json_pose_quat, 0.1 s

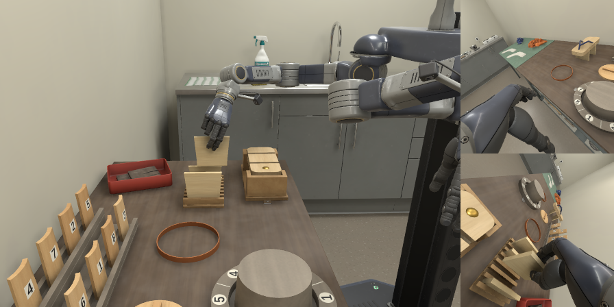R 613 -208 143, 39 -7 -92, 27 96 4, 5, tips 15 36 124, 24 56 126, 6 56 125, -9 41 58, -21 40 52. L 404 435 250, 22 -14 -97, -57 -82 -1, 96, tips 15 12 123, 21 -106 124, 4 -106 125, -13 -107 122, -28 -104 102. Base. Camera 865 823 525, -27 -89 -36, -96 29 0
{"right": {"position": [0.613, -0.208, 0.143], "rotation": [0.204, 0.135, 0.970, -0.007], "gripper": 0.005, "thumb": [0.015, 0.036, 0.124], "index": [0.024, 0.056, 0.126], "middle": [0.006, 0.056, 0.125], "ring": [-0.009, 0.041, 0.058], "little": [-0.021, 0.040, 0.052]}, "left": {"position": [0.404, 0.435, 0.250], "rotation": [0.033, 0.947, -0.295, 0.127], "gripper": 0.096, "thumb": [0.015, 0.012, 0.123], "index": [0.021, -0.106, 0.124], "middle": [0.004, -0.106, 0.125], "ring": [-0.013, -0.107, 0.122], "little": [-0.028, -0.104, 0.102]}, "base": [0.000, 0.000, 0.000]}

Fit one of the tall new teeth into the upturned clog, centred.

{"right": {"position": [0.567, -0.202, 0.160], "rotation": [0.205, 0.144, 0.967, 0.036], "gripper": 0.000, "thumb": [0.016, 0.051, 0.119], "index": [0.022, 0.048, 0.123], "middle": [0.005, 0.050, 0.123], "ring": [-0.010, 0.042, 0.057], "little": [-0.021, 0.041, 0.052]}}
